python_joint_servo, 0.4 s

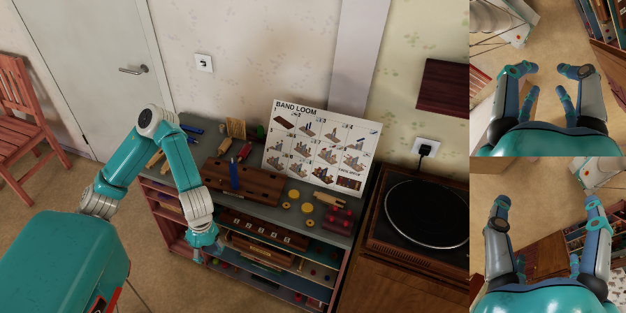R joints 117 53 -73 61 109 -115 -51, 525 -253 360, 1 1 -100, 1 100 1, 126, tips 0 -73 123, 72 0 123, 0 72 123, -72 0 123. L joints 137 64 -110 106 -48 80 139, 408 188 254, -3 -1 -100, 13 99 -2, 44, tips 0 28 123, 28 0 123, 0 -29 123, -29 0 123. Torso joints 326. Base. Camera 659 -255 1125, -20 66 -72, 97 21 -8
right.servo_j([2.049, 0.931, -1.281, 1.068, 1.909, -2.006, -0.890])
right.gripper.move(0.126)
right.move_thumb(0.000, -0.073, 0.123)
right.move_index(0.072, 0.000, 0.123)
right.move_middle(0.000, 0.072, 0.123)
right.move_ring(-0.072, 0.000, 0.123)
left.servo_j([2.396, 1.109, -1.918, 1.852, -0.833, 1.399, 2.425])
left.gripper.move(0.044)
left.move_thumb(0.000, 0.028, 0.123)
left.move_index(0.028, 0.000, 0.123)
left.move_middle(0.000, -0.029, 0.123)
left.move_ring(-0.029, 0.000, 0.123)
torso.move(0.326)
base.move(0.000, 0.000, 0.000)

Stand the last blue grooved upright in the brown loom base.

right.servo_j([2.053, 0.917, -1.282, 1.056, 1.907, -2.009, -0.890])
left.servo_j([2.396, 1.120, -1.919, 1.859, -0.835, 1.400, 2.423])
left.move_index(0.028, 0.000, 0.124)
left.move_ring(-0.029, 0.000, 0.124)
base.move(0.048, -0.002, 0.117)
